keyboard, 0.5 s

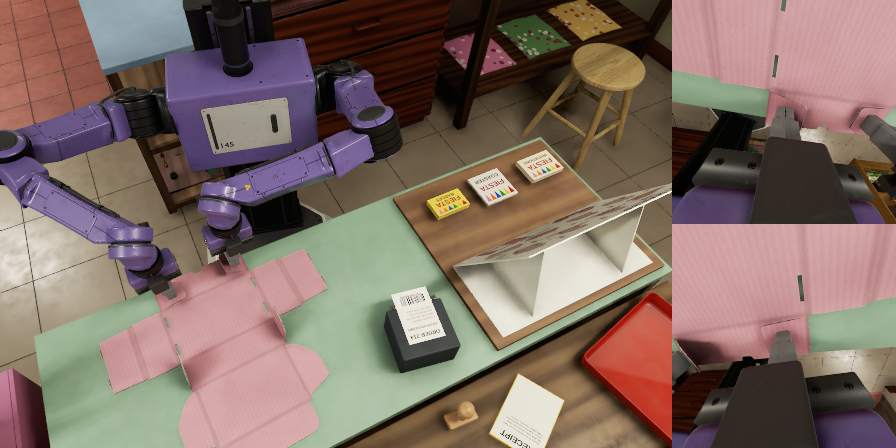R -375 1011 531, 7 100 3, -88 8 -47, 0. L -239 991 603, -5 100 -3, -87 -6 -48, 0. Base. Camera 1031, 0 82 58, 100 1 0

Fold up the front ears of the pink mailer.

R> a6 r30 s4 q1 j1 L> d1 r16 z5
